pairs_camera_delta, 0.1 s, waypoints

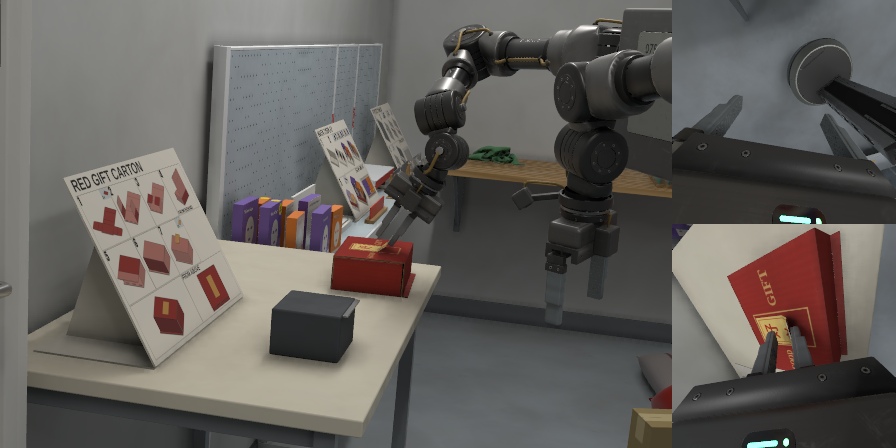R 103 23 2009, -55 79 28, 80 59 -9, 20. L 322 104 1341, -2 95 31, 64 -22 73, 110. Base. Camera 506, 7 -98 -20

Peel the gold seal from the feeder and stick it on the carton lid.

R: position x=+6 y=-2 z=-1 rotation rx=+0.0 ry=+0.1 rz=-0.3 | L: position x=+0 y=+0 z=-1 rotation rx=+0.4 ry=-0.1 rz=-0.3 | base forward=+0 left=+0 turn_left=-0.1
